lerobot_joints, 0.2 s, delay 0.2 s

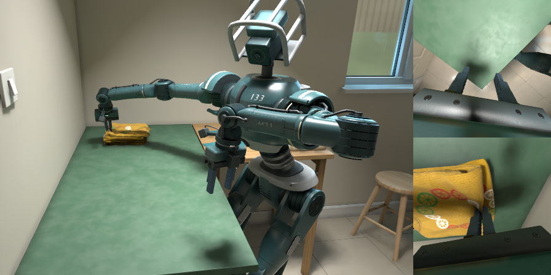R joints 72 74 -82 35 72 -77 -105, 331 -796 66, -18 -34 -92, 94 -35 -5, 5. L joints 109 57 -100 132 97 -81 -13, 349 179 173, 9 -8 -99, -99 -5 -9, 54. Torso joints 318. Base. Camera 876 868 616, -54 -78 -33, -83 56 3
{"right_j1.pos": 72.2, "right_j2.pos": 73.9, "right_j3.pos": -81.5, "right_j4.pos": 35.3, "right_j5.pos": 71.7, "right_j6.pos": -77.0, "right_j7.pos": -105.1, "right_grip.pos": 5, "left_j1.pos": 108.7, "left_j2.pos": 57.0, "left_j3.pos": -100.1, "left_j4.pos": 131.9, "left_j5.pos": 97.5, "left_j6.pos": -81.4, "left_j7.pos": -13.5, "left_grip.pos": 49, "t1.pos": 317.6, "forward.pos": 0.0, "left.pos": 0.0, "turn_left.pos": 0.0}

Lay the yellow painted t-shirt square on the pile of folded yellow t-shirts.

{"right_j1.pos": 71.1, "right_j2.pos": 71.9, "right_j3.pos": -81.4, "right_j4.pos": 31.9, "right_j5.pos": 72.3, "right_j6.pos": -75.2, "right_j7.pos": -106.8, "right_grip.pos": 4, "left_j1.pos": 108.7, "left_j2.pos": 56.8, "left_j3.pos": -100.1, "left_j4.pos": 131.7, "left_j5.pos": 97.5, "left_j6.pos": -81.4, "left_j7.pos": -13.4, "left_grip.pos": 49, "t1.pos": 317.5, "forward.pos": 0.1, "left.pos": -0.1, "turn_left.pos": 0.0}
